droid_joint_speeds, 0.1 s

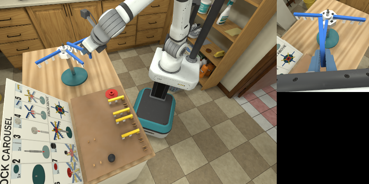R joints 32 11 101 -45 60 -90, 433 -392 1182, -12 -65 -75, -98 18 0, 11. Torso joints 494. Base. Camera 892 -51 1605, -60 -10 -80, -28 96 9

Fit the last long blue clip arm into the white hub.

[0.41, 0.14, -0.19, 0.00, 0.02, -0.04, 1.00, 0.000, 0.000, 0.000, 0.00]
